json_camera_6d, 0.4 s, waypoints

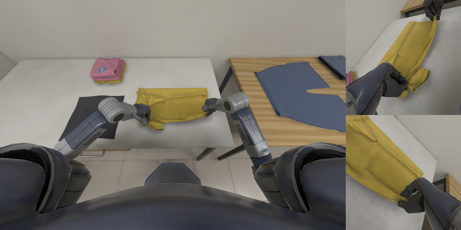R 200 -10 670, 0 60 80, -20 -79 58, 0, tips 16 39 125, 21 54 126, 5 53 126, -12 47 121, -28 49 110. L -142 29 613, -2 59 81, -45 72 -53, 0, tips 13 -44 124, 21 -52 126, 4 -50 125, -13 -47 122, -28 -49 109. Base. Head 0 60. Camera 1414, 0 -50 -87
{"right": {"position": [0.200, -0.010, 0.670], "rotation": [-0.980, 0.160, -0.118, -0.198, -0.787, 0.585], "gripper": 0.000, "thumb": [0.016, 0.039, 0.125], "index": [0.021, 0.054, 0.126], "middle": [0.005, 0.053, 0.126], "ring": [-0.012, 0.047, 0.121], "little": [-0.028, 0.049, 0.110]}, "left": {"position": [-0.142, 0.029, 0.613], "rotation": [0.895, 0.370, -0.248, -0.445, 0.720, -0.532], "gripper": 0.000, "thumb": [0.013, -0.044, 0.124], "index": [0.021, -0.052, 0.126], "middle": [0.004, -0.050, 0.125], "ring": [-0.013, -0.047, 0.122], "little": [-0.028, -0.049, 0.109]}, "base": [0.000, 0.000, 0.000], "head": [-0.002, 1.048]}

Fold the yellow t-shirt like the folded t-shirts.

{"right": {"position": [0.201, -0.034, 0.663], "rotation": [-0.983, 0.138, -0.117, -0.181, -0.736, 0.652], "gripper": 0.000, "thumb": [0.020, 0.077, 0.105], "index": [0.019, 0.034, 0.116], "middle": [0.005, 0.042, 0.120], "ring": [-0.012, 0.047, 0.121], "little": [-0.028, 0.049, 0.110]}, "left": {"position": [-0.141, -0.027, 0.603], "rotation": [0.913, 0.320, -0.254, -0.408, 0.685, -0.603], "gripper": 0.000, "thumb": [0.020, -0.077, 0.105], "index": [0.019, -0.031, 0.116], "middle": [0.005, -0.041, 0.121], "ring": [-0.013, -0.047, 0.122], "little": [-0.028, -0.050, 0.109]}, "base": [0.000, 0.000, 0.000], "head": [0.000, 1.046]}
